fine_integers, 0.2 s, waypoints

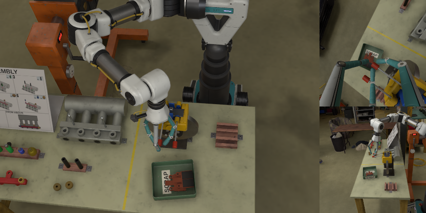R 597 -159 1006, 26 1 -97, -97 -3 -26, 27, tips 0 -20 200, 17 10 199, -17 10 199. Camera 1211 54 2319, -50 -16 -85, -17 98 -8
59655,-15916,100627,-21147,20437,-2644,2690,0,-2012,19956,1697,1008,19930,-1715,969,19931

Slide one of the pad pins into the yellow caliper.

59657,-15922,100596,-21148,20437,-2644,2383,0,-1712,19956,1497,908,19930,-1515,869,19931
